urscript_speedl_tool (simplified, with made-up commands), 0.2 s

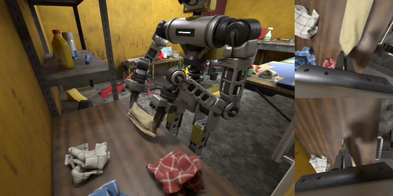R -85 364 636, -29 92 -26, 78 39 49, 5. L 29 363 459, -34 92 -17, 77 38 51, 5. Base. Camera 1269, -1 46 89, 100 2 0

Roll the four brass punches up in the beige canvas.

right: speedl(in_tool([0.055, 0.056, -0.035, 0.07, 0.00, -0.01]), a=5)
right: rq_move(245)
left: speedl(in_tool([0.059, 0.059, -0.029, 0.07, -0.01, 0.01]), a=5)
left: rq_move(252)
set_base([0.000, 0.000, 0.00])
